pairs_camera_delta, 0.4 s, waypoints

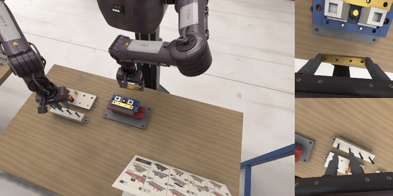R -381 39 777, 3 49 87, -98 20 -8, 26. L -81 -57 881, 2 50 87, -97 -18 13, 103. Base. Camera 857, -3 -49 -87

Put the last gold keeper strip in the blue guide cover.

R: position x=+0 y=+0 z=+0 | L: position x=-20 y=+26 z=-72 rotation rx=+0.3 ry=+2.3 rz=+3.5 grip=-10 | base forward=+0 left=+0 turn_left=+0.0
